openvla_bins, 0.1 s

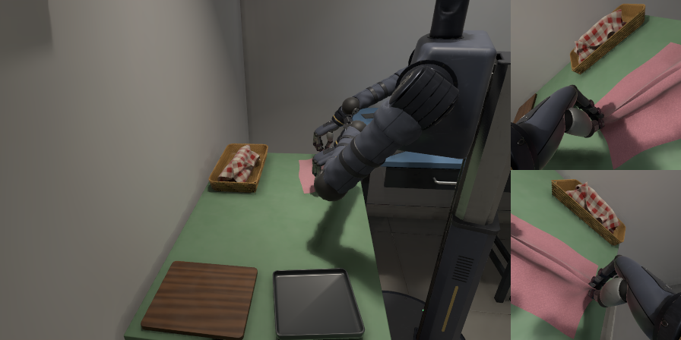R 290 -83 1494, 4 88 47, -99 -3 14, 0, tips 14 37 125, 21 50 125, 4 52 126, -13 47 122, -28 49 109. L 251 28 1294, 4 88 48, 99 3 -14, 0, tips 16 -35 125, 22 -49 125, 4 -49 126, -13 -47 122, -28 -49 109. Camera 711, -5 -88 -48

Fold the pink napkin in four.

128 127 128 128 128 128 0 128 128 128 128 128 128 128 128 128 128 128 128 128 128 128 128 127 128 128 128 128 0 128 128 128 128 128 128 128 128 128 128 128 128 128 128 128
